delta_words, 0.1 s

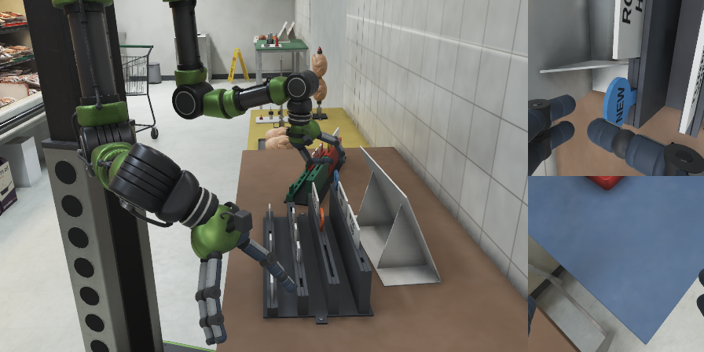R -24 409 537, 42 81 -40, -69 0 -72, 126, tips 0 -75 146, 12 74 147, -12 74 147. L 166 443 1197, 58 81 -1, -81 58 4, 12, tips 0 -12 133, 12 -41 147, -12 -41 146. Base. Camera 622, -1 37 93, 100 2 0

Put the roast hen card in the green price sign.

R right 0 L right 3 down 1 near 75 tipnear 1 ccw 2 open 1t500500500i500500500m500500500 B500500500
